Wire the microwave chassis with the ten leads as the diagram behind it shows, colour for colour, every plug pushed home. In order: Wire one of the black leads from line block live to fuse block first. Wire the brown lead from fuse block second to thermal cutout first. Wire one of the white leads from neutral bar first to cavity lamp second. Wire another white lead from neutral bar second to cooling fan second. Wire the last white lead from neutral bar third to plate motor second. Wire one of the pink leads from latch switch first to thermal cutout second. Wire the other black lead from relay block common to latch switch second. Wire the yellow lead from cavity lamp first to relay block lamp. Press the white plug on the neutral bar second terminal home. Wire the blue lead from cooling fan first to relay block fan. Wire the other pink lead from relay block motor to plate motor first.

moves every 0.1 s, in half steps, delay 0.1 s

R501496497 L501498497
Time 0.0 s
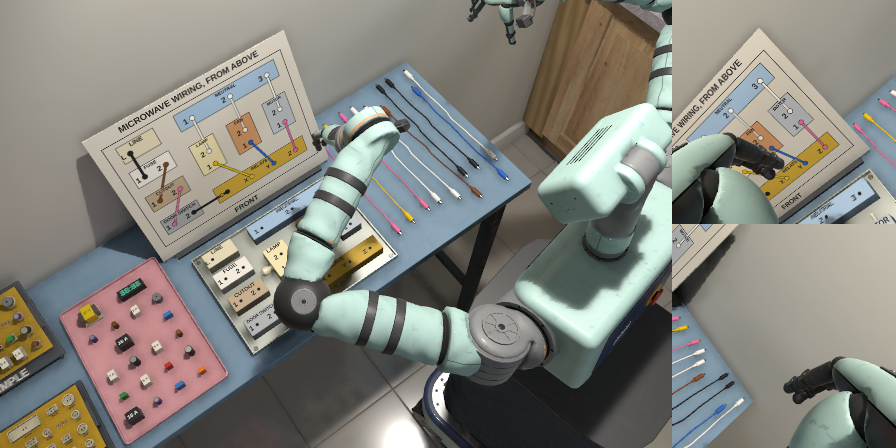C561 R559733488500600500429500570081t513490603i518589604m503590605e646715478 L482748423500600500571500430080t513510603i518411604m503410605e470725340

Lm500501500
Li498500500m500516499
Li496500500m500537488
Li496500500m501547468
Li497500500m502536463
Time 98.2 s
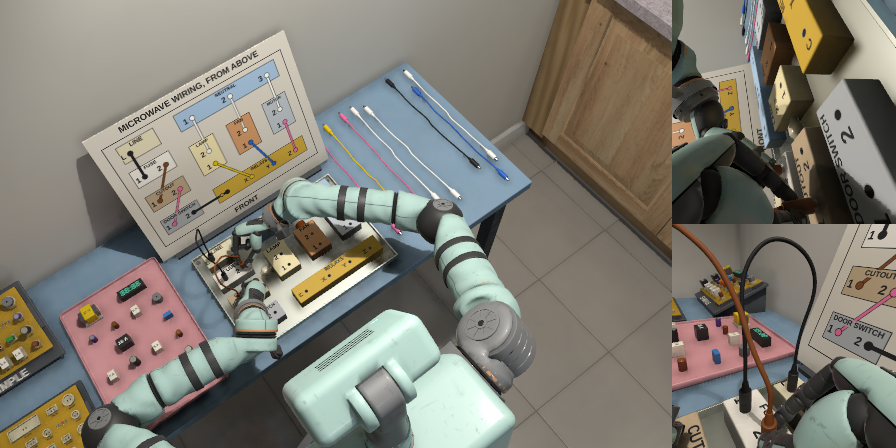C561 R426805396475576440406496534000t514531604i514548606m505538553e530771399 L427805375440576523468503405000t511468604i513450605m506462553e385763300

R501516497 L495516496
R500516496 L495516496
Lt508478490
hold
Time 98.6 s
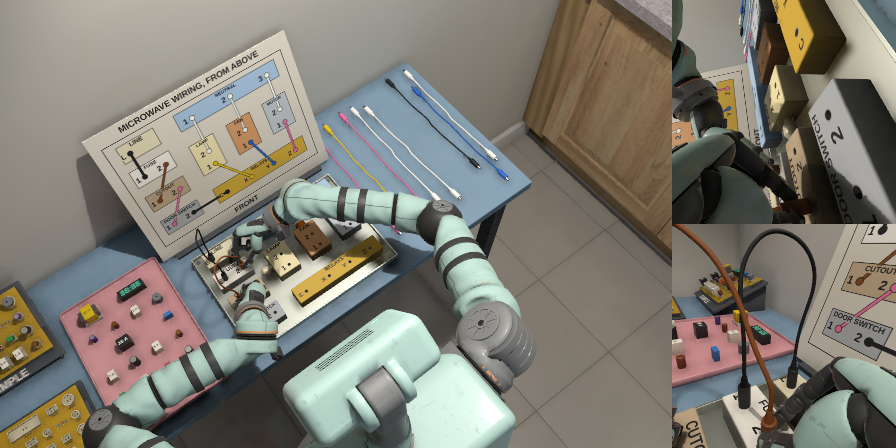C561 R426806397475576440406496534000t515531604i514549606m505538553e530772398 L426806375440576523468503405000t510468603i513450605m506462553e385764299

hold
hold
R500502496 L497504499
R500498496t500517493i503480492 L497500499t506483493i503519492
Rt500506498i501493498 L497500499t502494498i501506498
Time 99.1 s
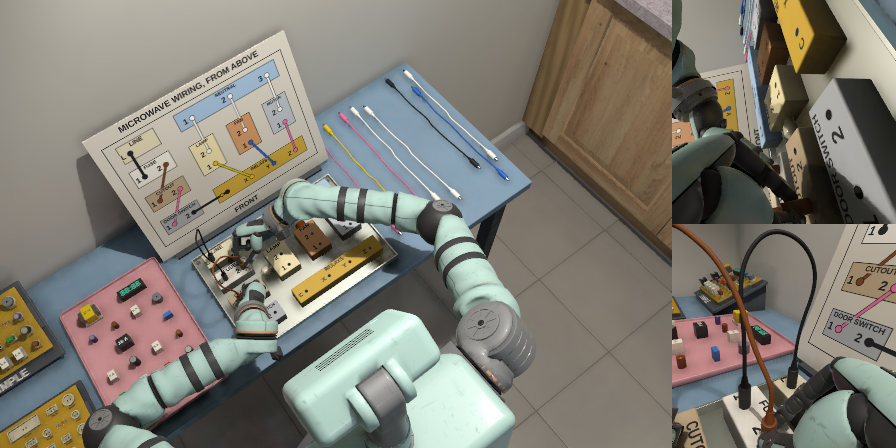C561 R426806396476577440406497534000t514531604i514549606m505538553e530772398 L426806375440576523468502405000t511468604i514450605m506462553e385764299

R501500497t501500500i501501500 Lt499500500i498499500
Rt501499500i501501500 Lt499501500i493496500
Rt500498500i500501500 Lt500502500i497498500
Rt500498500i500501500 Lt500502500i499498500
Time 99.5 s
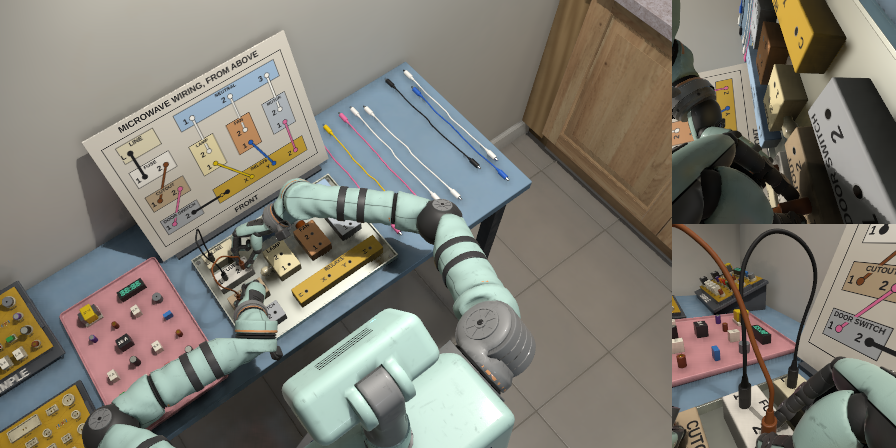C561 R426806396476577440406497534003t515529604i514551606m505538553e530772399 L426806375440577522468502405002t510470604i514448606m506462553e385764299

Rt500494500i500506499m500500501 Lt500506500i498495500m500500501
Rt499493500i499506499m500501503 Lt502506500m500501504
Rt499495500i499504499m500500504 Li499498500m500500505
Rt499498500i499501500m500498507 Lm500501504
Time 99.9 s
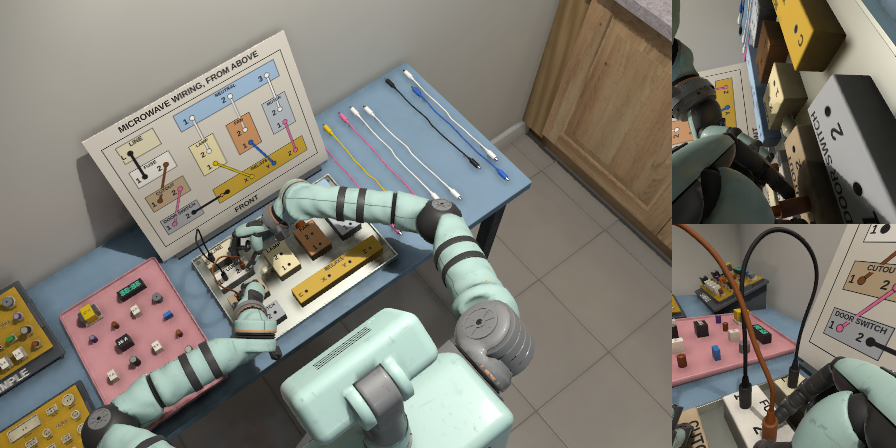C561 R426806396476577441406497534011t514523604i514556605m505538555e530772399 L426806375440577522468502405009t511475604i513443606m506463555e385764299

R502494499m500499504 L503494498t501502501
R505476509m500500503 L513478495m499500502
R509456520t499500501m500500502 L524458489
R513438523m500500502 L526438490t501500500m500500502
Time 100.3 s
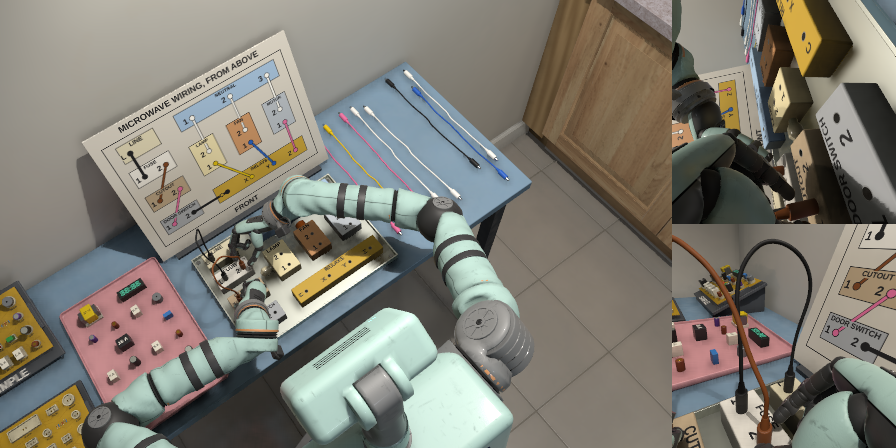C561 R426803398476577440406497534012t514522604i513557605m505537560e531771399 L428803374440577522468502405012t512478605i513444606m505463559e386763300

R511426519 L525424491m500500502e502458524
R508420518503498501500m500500502 L523422492499500498500
R506424515506496499500 L520426491498502497500m500500502
R507432512511496499500 L520432491494504494500
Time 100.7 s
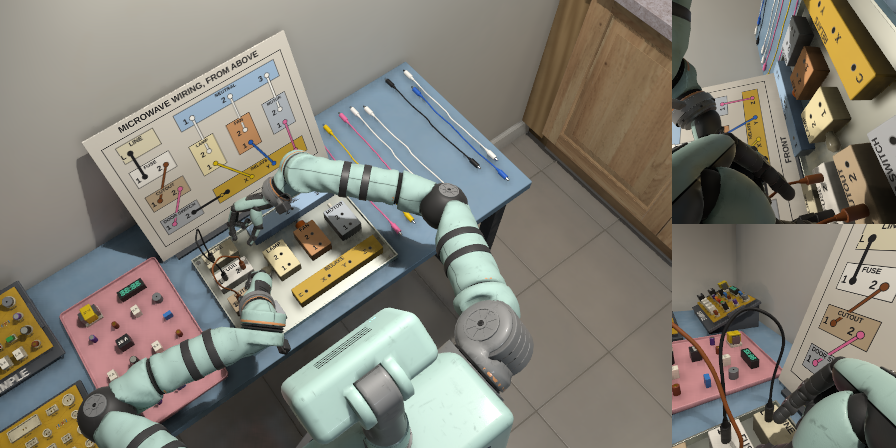C561 R429787403477578442406496533012t513522605i513557605m505537562e532763402 L433788373441577522467502406011t513478605i513444606m505463561e386755305

R507440508513494499500 L518440492492506491500
R506452506518490499500e493462504 L518452492489508485500
R505464504523488501500 L518464492486510483500
R503474501528486500500 L517476493485512481500
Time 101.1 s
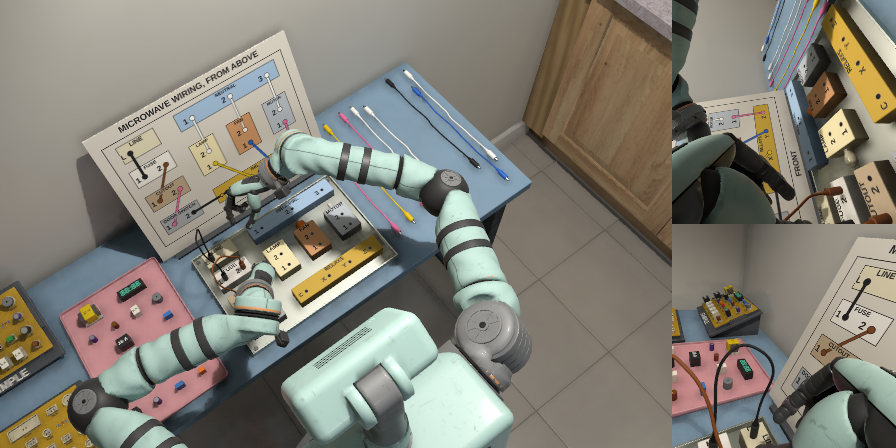C561 R430775406480584450404493527012t513522605i513556605m505537562e531754404 L437776371449584520462499408011t513478605i513444606m505463562e386746306

R504482500531486498500 L515484494484512479500
R504486500533486497500 L517488493483514478500
R503486498532484500500 L517488493484514477500
R505486497532484500500 L517488493484514477500
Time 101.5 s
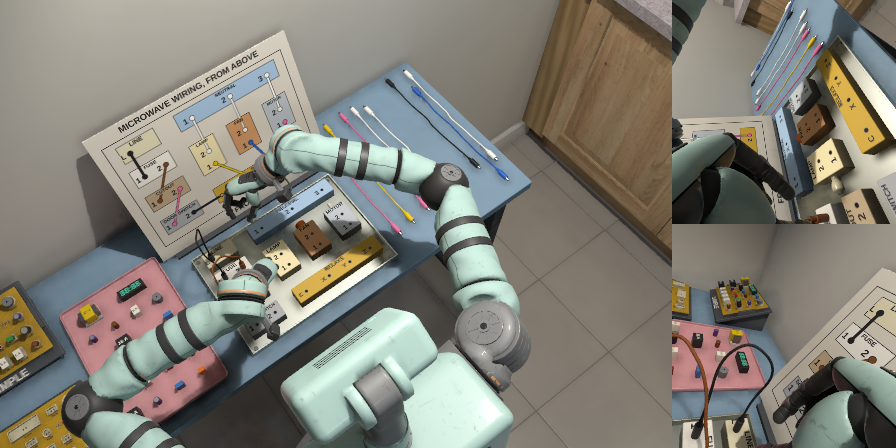C561 R431772407485594470402489514012t513522605i513556605m505537562e531749404 L442773370465593513452494413011t513478605i513444606m505463562e385744305

R505486497531486498500 L517490493482514476500
R503488498531486498500 L518490495483514478500
R503490498533484497500 L516488496483514478500
R506488499531484498500 L516488496483514478500
